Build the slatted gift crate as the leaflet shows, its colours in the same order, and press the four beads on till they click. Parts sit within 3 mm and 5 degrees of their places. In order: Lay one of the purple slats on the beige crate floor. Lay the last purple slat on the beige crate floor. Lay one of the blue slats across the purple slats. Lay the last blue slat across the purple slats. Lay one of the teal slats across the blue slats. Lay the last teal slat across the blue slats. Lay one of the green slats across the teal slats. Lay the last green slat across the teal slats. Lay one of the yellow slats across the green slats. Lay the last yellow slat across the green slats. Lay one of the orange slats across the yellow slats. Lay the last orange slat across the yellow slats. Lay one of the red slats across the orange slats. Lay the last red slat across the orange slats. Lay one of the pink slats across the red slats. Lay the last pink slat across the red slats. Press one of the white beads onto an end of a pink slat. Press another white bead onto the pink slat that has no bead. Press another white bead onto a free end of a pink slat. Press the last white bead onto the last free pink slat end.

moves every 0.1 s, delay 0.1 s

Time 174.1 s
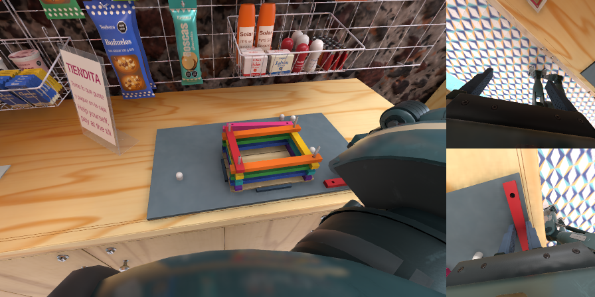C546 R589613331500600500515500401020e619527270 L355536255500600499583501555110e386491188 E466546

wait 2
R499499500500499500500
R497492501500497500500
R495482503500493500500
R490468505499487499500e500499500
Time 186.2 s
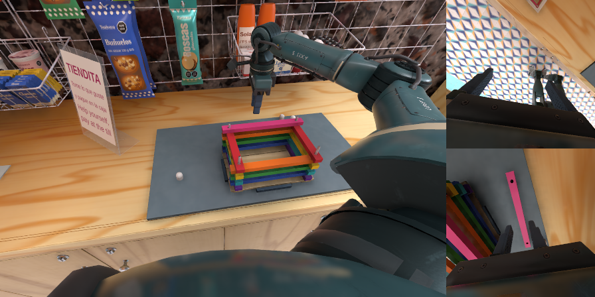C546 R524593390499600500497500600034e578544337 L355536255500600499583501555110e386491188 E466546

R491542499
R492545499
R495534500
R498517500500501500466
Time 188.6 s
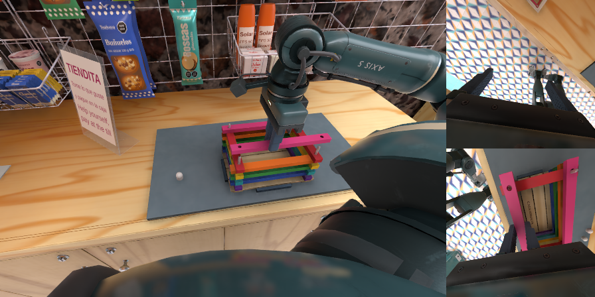C546 R525578331500600501484499599019e599538321 L355536255500600499583501555110e386491188 E466546

R500500499
hold
hold
R500502499
R500505499500499500500
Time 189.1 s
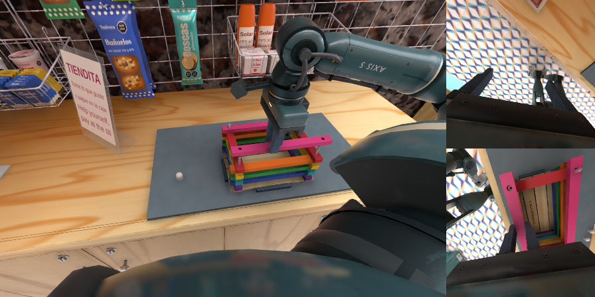C546 R525578330500600500484500599019e599537321 L355536255500600499583501555110e386491188 E466546

R500506499
R500506500
R500506500
R500507500
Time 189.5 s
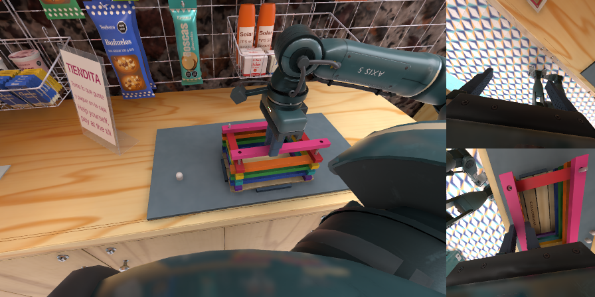C546 R525581330500600500483500599019e599538321 L355536255500600499583501555110e386491188 E466546

R500511500
R500514500
R500512500
R500508500
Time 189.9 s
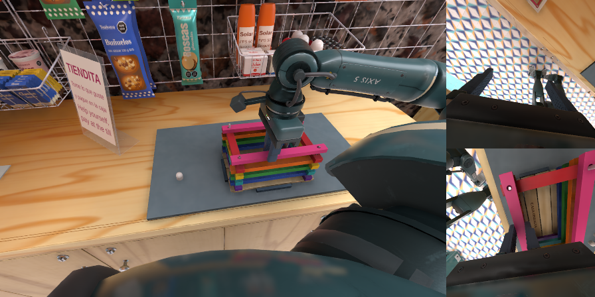C546 R525586330500600500483500599019e600538320 L355536255500600499583501555110e386491188 E466546

R500504500
hold
hold
R500500500500500500514
R500500500500500500509
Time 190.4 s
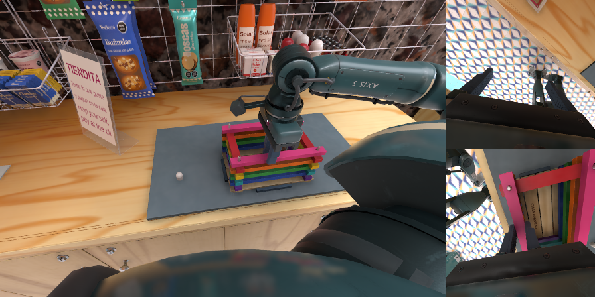C546 R525587330500600500483500599019e600538320 L355536255500600499583501555110e386491188 E466546

hold
hold
R500498500500500500508
R499487500500501500500
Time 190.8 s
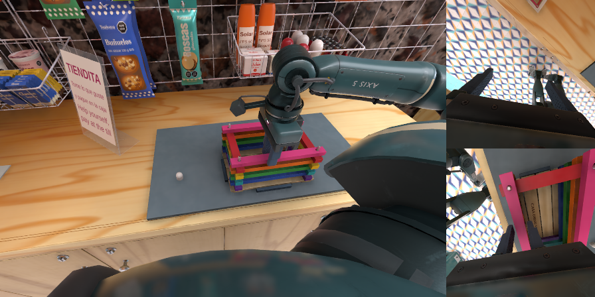C546 R525587330500600500483500599028e600538320 L355536255500600499583501555110e386491188 E466546

R495477500500503500500
R478475502500509500500e475501525
R459481504499517500500e457503538
R444494505499523500500e440507543
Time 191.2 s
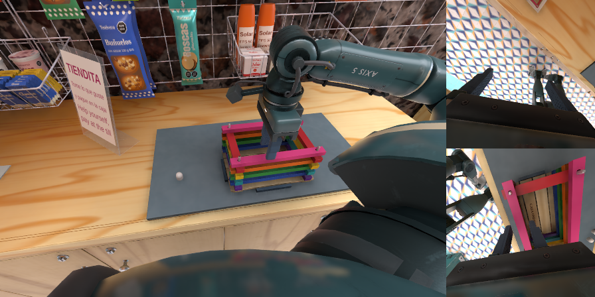C546 R521579330500600500490500599036e595539325 L355536255500600499583501555110e386491188 E466546

R435508505500527500500e433511539
R434519505500528500500e433513530
R435527505500527501500
R437532505500526501500
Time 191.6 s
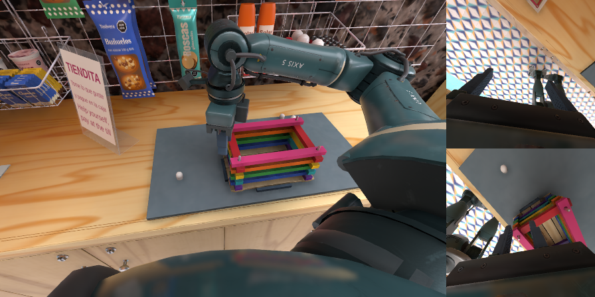C546 R495581332501600499528500596036e568542341 L355536255500600499583501555110e386491188 E466546

R440532505500526501500
R452526504500521501500
R467518503501514501500
R483510502501507501500
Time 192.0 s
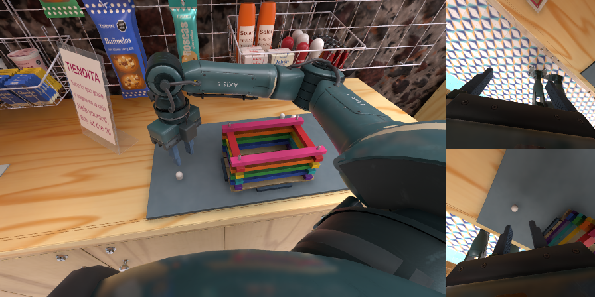C546 R470593334501600499560500580036e544548345 L356535255500600499583501555110e387491188 E466546

hold
hold
hold
R500511501500500501497
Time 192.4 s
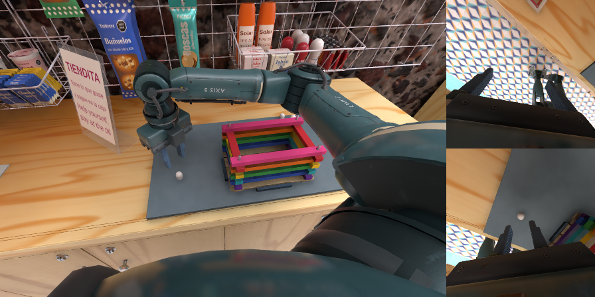C546 R466595334501600500565500576036e540549345 L355535255500600499583501555110e386491188 E466546

R500524501
R501536500
R501539500
R500529500
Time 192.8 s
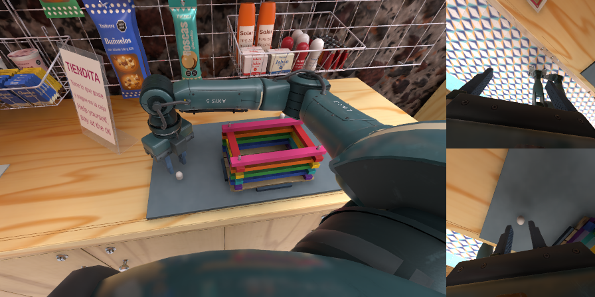C546 R466605335500600500565500576033e541554344 L355535255500600499583501555110e386491188 E466546

R500515500500500500467
R500505500
hold
hold
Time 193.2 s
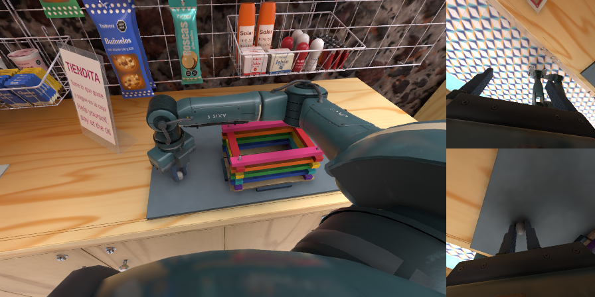C546 R466613334500600499565500576018e541557343 L355535255500600499583501555110e386491188 E466546

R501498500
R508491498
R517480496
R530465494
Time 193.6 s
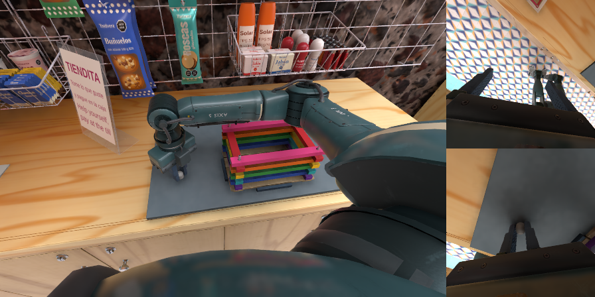C546 R468611334500600500565500576018e543556343 L355535255500600499583501555110e386491188 E466546

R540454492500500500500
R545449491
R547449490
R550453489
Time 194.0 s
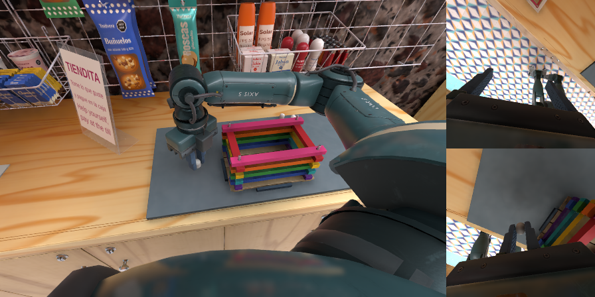C546 R483593331499600500565500576019e557548343 L355535255500600499583501555110e386491188 E466546

R551459489e545477486
R543472491e538483485
R531484494e528490486
R516493497e515495492 Le498500499
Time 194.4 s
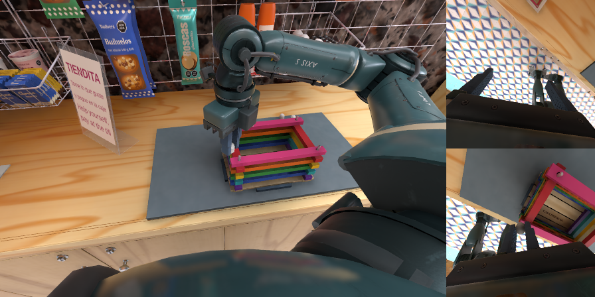C546 R503576327499600500565500576018e576540338 L355535255500600499583501555110e386491188 E466546

hold
hold
hold
R500506501
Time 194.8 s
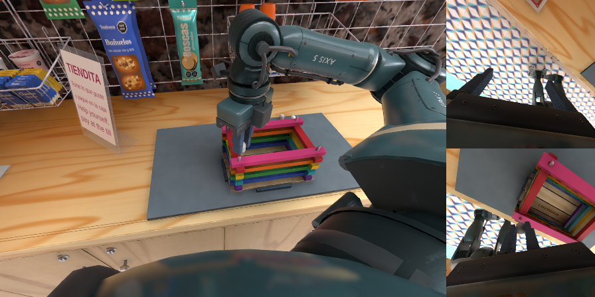C546 R507575326500600500565500576018e580539336 L355536255500600499583501556110e386492187 E466546

R499511502
R499513502
R499513501
R500511500
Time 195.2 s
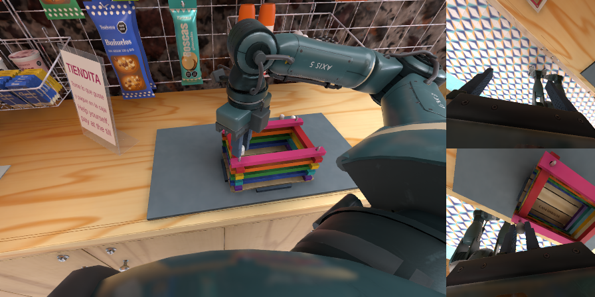C546 R507579327500600499565501576018e580540336 L355536255500600499583501555110e386492187 E466546

R500508500
R500507500
R500506500
R500506500
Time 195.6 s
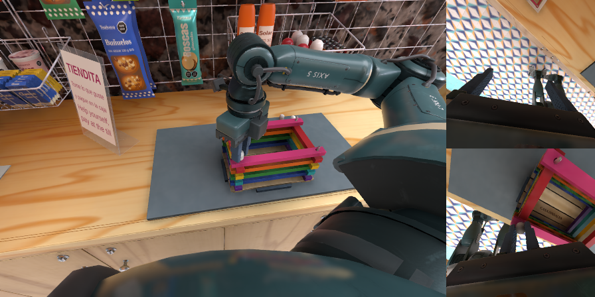C546 R507583327500600499565501576018e581542335 L355536255500600499583501555110e386492187 E466546

R500505500
R500503500
hold
hold
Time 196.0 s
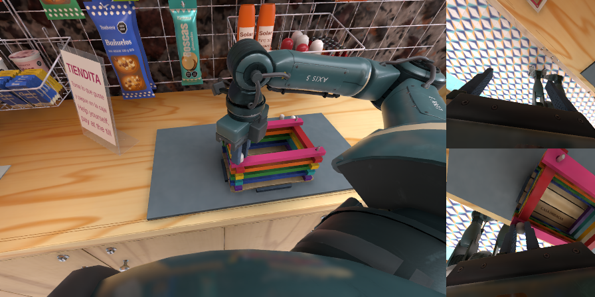C546 R507584327500600499565501576018e581542335 L355536255500600499583501555110e386492187 E466546

R500500500
R500499500
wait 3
R500500500500500500515
R500500500500500500510
hold
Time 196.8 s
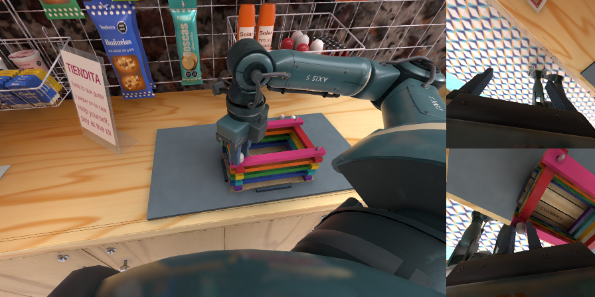C546 R507584327500600499565501576027e581542335 L355536255500600499583501555110e386492187 E466546

hold
R500498500500500500508
R500488500
R501475501
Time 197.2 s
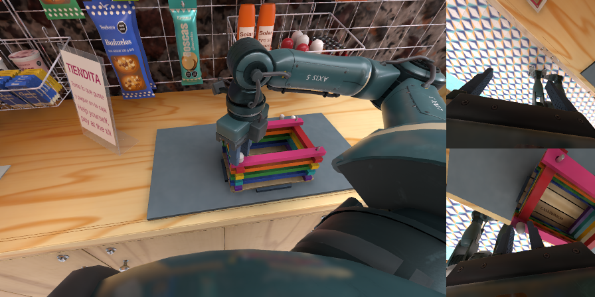C546 R507583327500600499565501576033e581542335 L355536255500600499583501555110e386492187 E466546

R506462503501500500500
R514458507501500501500
R531474516501500502500
R548496525502500502500
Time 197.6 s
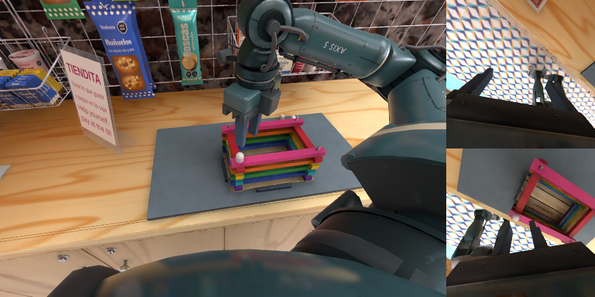C546 R511568329498600501565501576036e582538335 L356536255500600499583501555110e386492188 E466546

R557510530503500503500
R560515532504500503500
R561516533504500503500
R561516532503500503500e531490447
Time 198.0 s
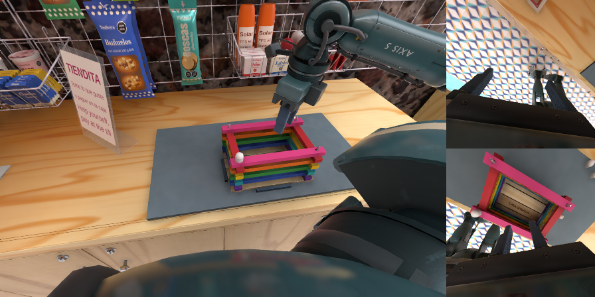C546 R536572342493600505565501576036e605535314 L355536255500600499583501555110e386492187 E466546

R560516532503500503500e521493456
R558519531504499503500e513495466
R548530527503499502500
R536540520502500502500
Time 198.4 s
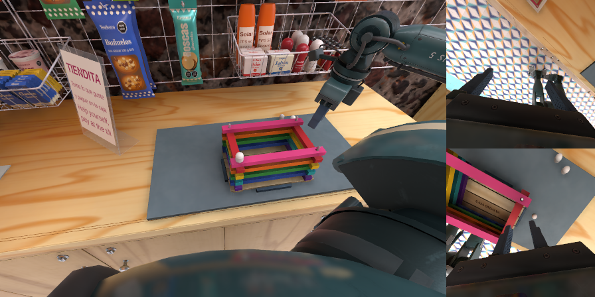C546 R561580356488599509565500576036e615531294 L355536255500600499583501555110e386492187 E466546

R521539512502500501500
R510530506
R503517502
hold
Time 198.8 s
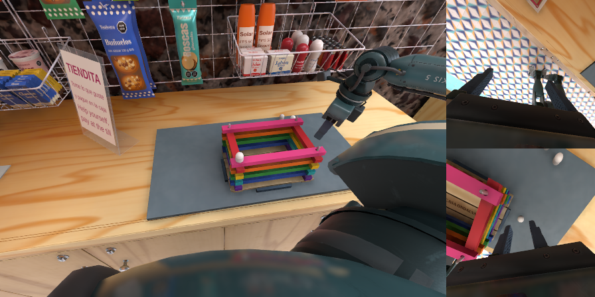C546 R570595360487599511565500576036e616530290 L355536255500600499583501555110e386492187 E466546

hold
hold
hold
R498510500500495500497
R498522500500490500500
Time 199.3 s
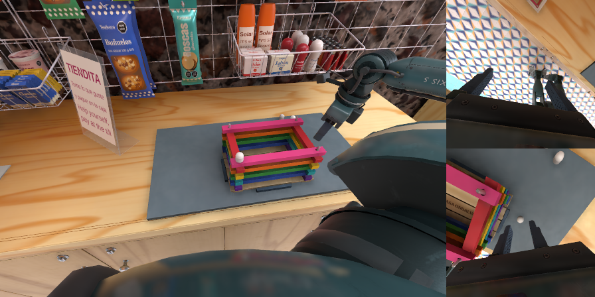C546 R570596361487599511565500576036e616530291 L355536255500600499583501555110e386492187 E466546

R499534499500489500500
R499539499500490500500
R499530500500494500500
R499516500500498500467
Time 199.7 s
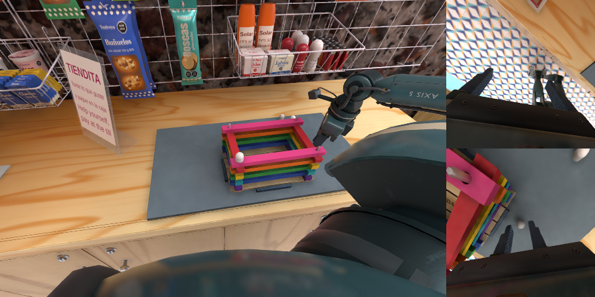C546 R569609360485599509553500585033e615530294 L355536255500600499583501555110e386492187 E466546

R500506500
hold
hold
R500497500e501503498
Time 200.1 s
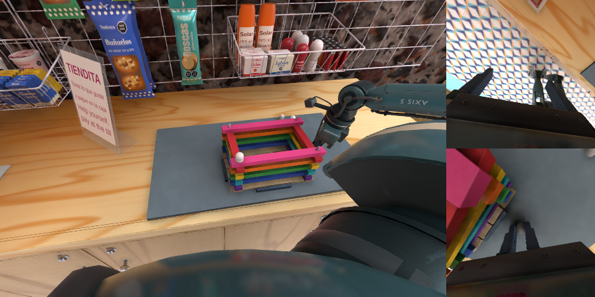C546 R569613360485599509551500586017e614531296 L355536255500600499583501555110e386492188 E466546

R497482500e502503495
R494463501
R491447502
R488438503
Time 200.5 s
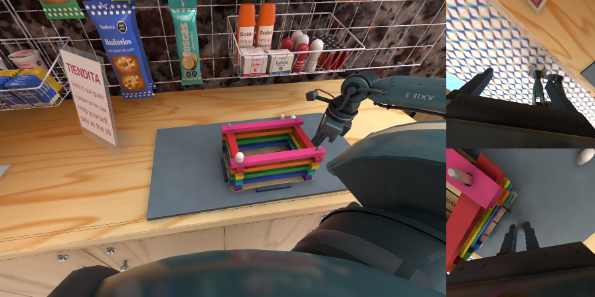C546 R568605360485598509551500586017e615531294 L355536255500600499583501555110e386492187 E466546

R485436504
R481442505e494507517
R473462507
R468484509
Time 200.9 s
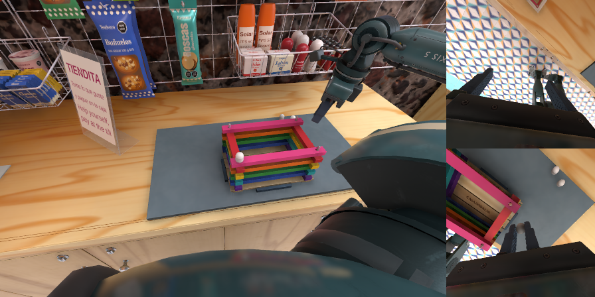C546 R562579362485598509551500586017e614532297 L355536255500600499583501555110e386492188 E466546

R478497506
R492500502
hold
hold
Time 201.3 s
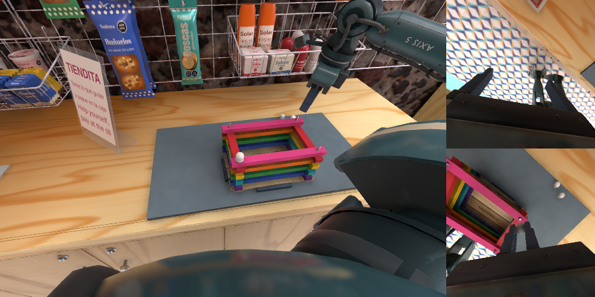C546 R553574365486599509551500586017e611533304 L356536255500600499583501555110e386492187 E466546

R495502503
R492505505
R494509504
R498511502
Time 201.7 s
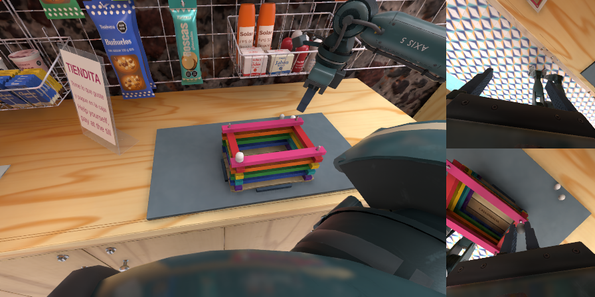C546 R551575366485599509551500586017e610534306 L355536255500600499583501555110e386492188 E466546

R500510500
R500510500
R500509500
R500507500
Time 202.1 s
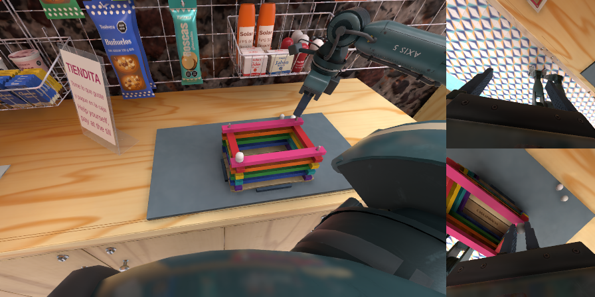C546 R550580366485599509551500586017e610534306 L355536255500600499583501555110e386492188 E466546

R500506500
R500506500
R500506500
R500506500
